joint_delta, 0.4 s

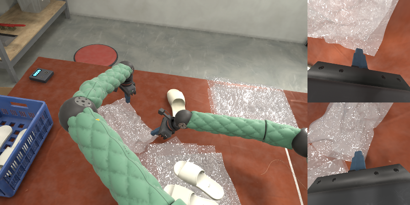R joints 75 -1 -96 79 76 -41 -1, 716 429 24, 7 64 -76, 99 -12 0, 0. L joints 96 52 -120 65 109 -72 142, 893 600 52, -6 -6 -100, 72 69 -9, 0. Torso joints 490. Camera -11 397 1004, 69 4 -72, 13 -99 7

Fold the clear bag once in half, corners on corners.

R492482505464513499473500 L460488512475496528490500
